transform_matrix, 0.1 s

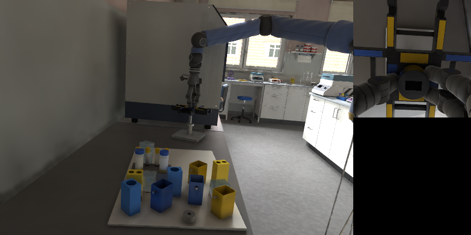R 752 -643 206, 1 -1 -100, -45 -89 0, 31, tips 0 -28 176, 15 26 178, -15 25 177. Base. Camera 922 786 463, -6 -97 -24, -100 4 7
matrix: 0.892 -0.452 0.005 0.752 -0.452 -0.892 -0.008 -0.643 0.008 0.005 -1.000 0.206; gripper: 0.031; thumb: 0.000 -0.028 0.176; index: 0.015 0.026 0.178; middle: -0.015 0.025 0.177
base: 0.000 0.000 0.000

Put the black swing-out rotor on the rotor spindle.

matrix: 0.892 -0.452 0.007 0.753 -0.452 -0.892 -0.016 -0.643 0.014 0.011 -1.000 0.203; gripper: 0.016; thumb: 0.000 -0.003 0.166; index: 0.015 0.005 0.171; middle: -0.015 0.006 0.170
